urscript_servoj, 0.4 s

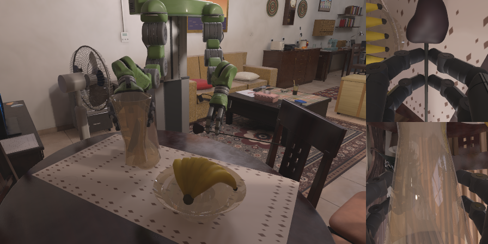R joints 44 -1 68 46 44 -65 -98, 624 -596 284, 84 -30 -45, 35 94 2, 68, tips 19 -45 147, 18 40 146, -18 47 147, -18 -49 147. L joints -36 35 17 58 42 -93 11, 594 -254 155, 27 -50 -82, -51 65 -56, 0, tips 18 7 147, 18 -9 146, -18 -9 146, -18 8 146. Torso joints 696. Camera 1243 -868 526, -76 55 -35, 59 81 -1
servoj([0.7691, -0.0203, 1.1923, 0.8102, 0.7672, -1.1346, -1.7129]) # right
rq_move(117) # right
set_thumb([0.019, -0.045, 0.147]) # right
set_index([0.018, 0.040, 0.146]) # right
set_middle([-0.018, 0.047, 0.147]) # right
set_ring([-0.018, -0.049, 0.147]) # right
servoj([-0.6315, 0.6033, 0.2988, 1.0052, 0.7357, -1.6194, 0.1974]) # left
rq_move(254) # left
set_thumb([0.018, 0.007, 0.147]) # left
set_index([0.018, -0.009, 0.146]) # left
set_middle([-0.018, -0.009, 0.146]) # left
set_ring([-0.018, 0.008, 0.146]) # left
set_torso([0.696])

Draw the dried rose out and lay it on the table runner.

servoj([0.7896, 0.3504, 0.8567, 0.5761, 0.7354, -0.8961, -1.8703]) # right
rq_move(147) # right
set_thumb([0.018, -0.034, 0.146]) # right
set_index([0.018, 0.020, 0.143]) # right
set_middle([-0.018, 0.028, 0.145]) # right
set_ring([-0.018, -0.025, 0.145]) # right
servoj([-0.7304, 0.6749, 0.1952, 0.8639, 0.6618, -1.5068, 0.1244]) # left
set_thumb([0.018, 0.001, 0.145]) # left
set_index([0.018, 0.000, 0.142]) # left
set_middle([-0.018, 0.000, 0.143]) # left
set_ring([-0.018, 0.000, 0.143]) # left
